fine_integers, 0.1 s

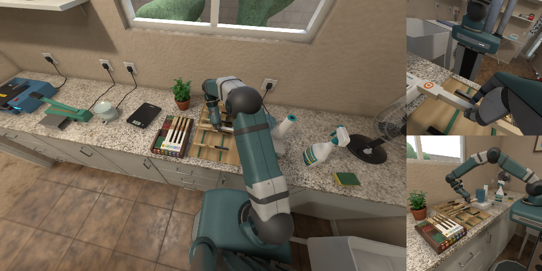R 497 170 130, 2 -38 -92, -100 5 -4, 1, tips 15 35 124, 16 57 126, 7 44 64. Base. Head 10 56. Camera 11 185 757, 55 10 -83, 17 -98 0
49686,17037,12999,19594,-20754,4320,101,1487,3484,12428,1583,5734,12578,681,4437,6354,0,0,0,1751,9772

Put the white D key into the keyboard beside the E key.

49640,20122,13756,18954,-22291,6268,58,1603,4627,12066,1784,4528,12170,674,4432,6332,-2,1,0,1743,9768
